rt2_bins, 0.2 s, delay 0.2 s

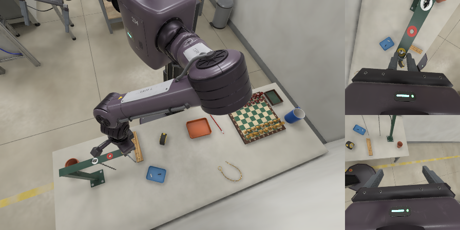R 384 -205 612, 51 36 -78, 84 -41 36, 110. L 419 287 365, 12 1 -99, 4 -100 -1, 23. Base. Camera 383 522 1025, -29 -32 -90, -78 63 3

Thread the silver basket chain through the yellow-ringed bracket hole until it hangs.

0 128 128 128 128 128 128 0 128 128 128 128 128 128 254 128 128 128
